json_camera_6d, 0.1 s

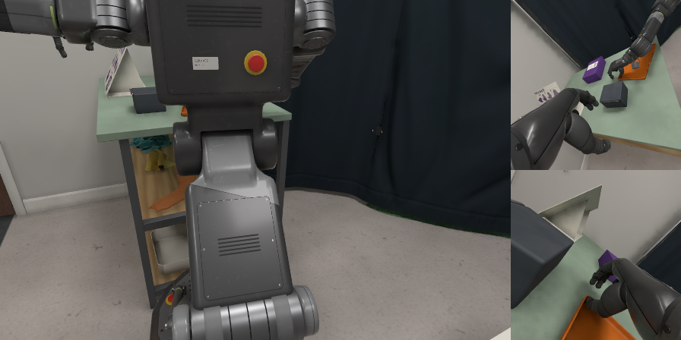R -289 -298 1260, -22 58 79, -35 -80 49, 24, tips 16 27 124, 24 66 125, 7 67 125, -10 40 66, -22 39 60. L -558 -376 944, 7 82 57, -54 52 -67, 70, tips 15 -5 125, 24 -89 125, 6 -89 126, -10 -40 66, -21 -39 60. Base. Camera 1148, 2 -90 -44
{"right": {"position": [-0.289, -0.298, 1.260], "rotation": [-0.909, 0.169, -0.382, -0.352, -0.800, 0.486], "gripper": 0.024, "thumb": [0.016, 0.027, 0.124], "index": [0.024, 0.066, 0.125], "middle": [0.007, 0.067, 0.125], "ring": [-0.010, 0.040, 0.066], "little": [-0.022, 0.039, 0.060]}, "left": {"position": [-0.558, -0.376, 0.944], "rotation": [0.840, 0.261, -0.475, -0.537, 0.517, -0.667], "gripper": 0.070, "thumb": [0.015, -0.005, 0.125], "index": [0.024, -0.089, 0.125], "middle": [0.006, -0.089, 0.126], "ring": [-0.010, -0.040, 0.066], "little": [-0.021, -0.039, 0.060]}, "base": [0.000, 0.000, 0.000]}

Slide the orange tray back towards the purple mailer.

{"right": {"position": [-0.276, -0.312, 1.289], "rotation": [-0.923, 0.152, -0.352, -0.316, -0.821, 0.475], "gripper": 0.024, "thumb": [0.015, 0.027, 0.124], "index": [0.024, 0.066, 0.125], "middle": [0.007, 0.067, 0.125], "ring": [-0.010, 0.040, 0.066], "little": [-0.021, 0.039, 0.060]}, "left": {"position": [-0.558, -0.376, 0.944], "rotation": [0.840, 0.261, -0.475, -0.537, 0.517, -0.666], "gripper": 0.070, "thumb": [0.015, -0.005, 0.125], "index": [0.024, -0.089, 0.125], "middle": [0.006, -0.089, 0.126], "ring": [-0.010, -0.040, 0.066], "little": [-0.021, -0.039, 0.059]}, "base": [0.000, 0.000, 0.000]}
